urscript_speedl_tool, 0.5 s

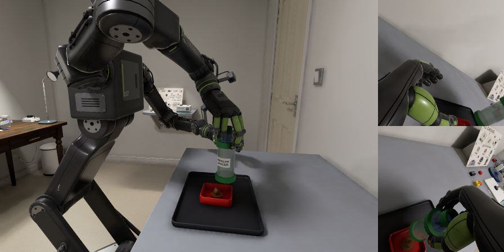R 104 156 553, 3 100 1, 50 -1 -87, 48, tips 14 14 124, 24 77 125, 6 77 125, -11 43 56, -22 42 51. L 148 222 772, -3 15 -99, -100 0 3, 74, tips 15 -2 125, 21 -92 126, 4 -91 126, -12 -92 122, -27 -92 108. Base. Camera 345, 0 20 98, 100 0 0

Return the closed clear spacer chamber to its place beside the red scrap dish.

speedl(in_tool([-0.100, 0.085, 0.114, 0.01, 0.00, -0.41]), a=5) # right
rq_move(167) # right
set_thumb([0.000, 0.000, 0.000]) # right
set_index([0.000, 0.000, 0.000]) # right
set_middle([0.000, 0.000, 0.000]) # right
set_ring([0.000, 0.000, 0.000]) # right
set_little([0.000, 0.000, 0.000]) # right
speedl(in_tool([0.001, 0.001, 0.002, 0.00, 0.00, 0.00]), a=5) # left
rq_move(58) # left
set_thumb([0.000, 0.000, 0.000]) # left
set_index([0.000, 0.000, 0.000]) # left
set_middle([0.000, 0.000, 0.000]) # left
set_ring([0.000, 0.000, 0.000]) # left
set_little([0.000, 0.000, 0.000]) # left
set_base([0.000, 0.000, 0.000])
